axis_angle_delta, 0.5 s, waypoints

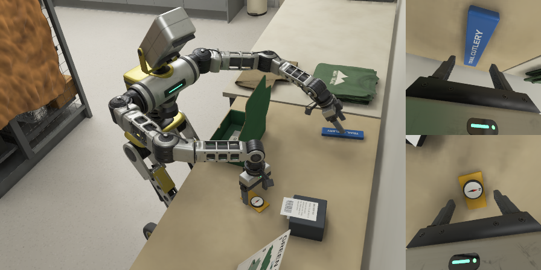R 569 -88 845, 0 0 -100, -13 -99 0, 89. L 635 435 857, 52 24 -82, -42 91 0, 79. Base. Camera 1109 -810 1889, -56 52 -64, 73 67 -10

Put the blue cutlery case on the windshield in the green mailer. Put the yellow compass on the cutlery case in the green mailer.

right position: -0.1 -0.2 -3.1
left position: -0.3 -0.4 -3.8; rotation: 0.10 0.01 0.99 1.3
base: 0.0 0.0 0.0
